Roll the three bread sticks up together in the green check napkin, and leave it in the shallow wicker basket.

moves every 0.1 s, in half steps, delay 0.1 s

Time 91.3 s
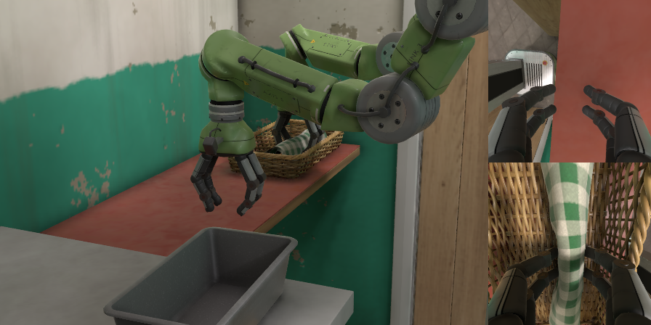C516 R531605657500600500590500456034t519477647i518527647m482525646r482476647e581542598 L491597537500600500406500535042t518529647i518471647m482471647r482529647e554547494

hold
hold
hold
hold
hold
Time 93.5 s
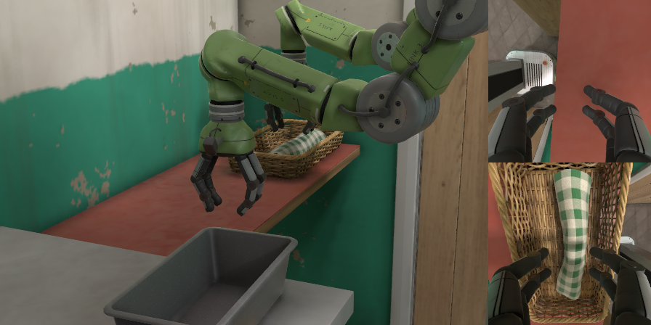C516 R528589658499600500590501456062t519461647i518539646m482539646r482461647e579537600 L491597537500600500406500535042t518529647i518471647m482471647r482529647e554547494

R503444498
R503460498
R502480499
hold
hold
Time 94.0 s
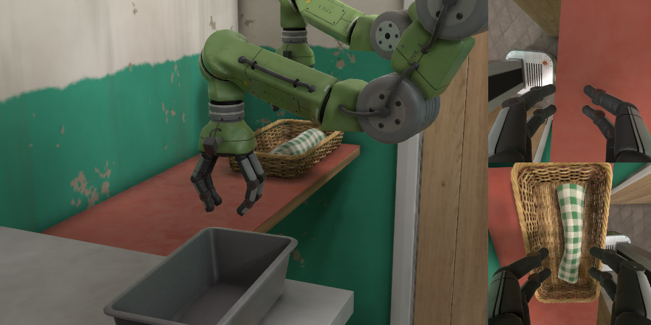C516 R529578658500600500590500456062t519461647i518539646m482539646r482461647e579532601 L491597537500600500406500535042t518529647i518471647m482471647r482529647e554547494

hold
hold
hold
hold
hold
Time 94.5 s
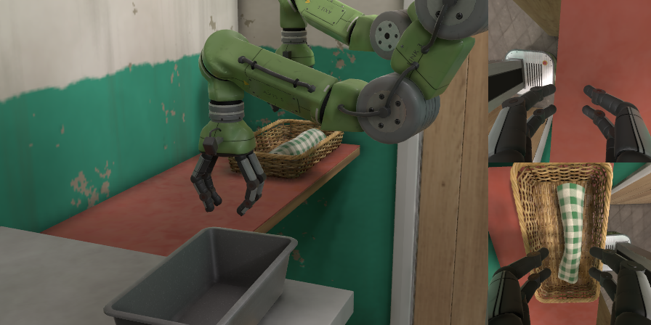C516 R529578658500600500590500456062t519461647i518539646m482539646r482461647e578531601 L491597537500600500406500535042t518529647i518471647m482471647r482529647e554547494

hold
hold
hold
hold
hold
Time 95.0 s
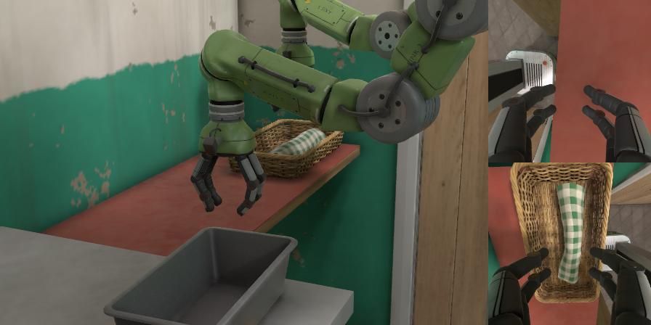C516 R528578658500600500590500456062t519461647i518539646m482539646r482461647e578531601 L491597537500600500406500535042t518529647i518471647m482471647r482529647e554547494

done
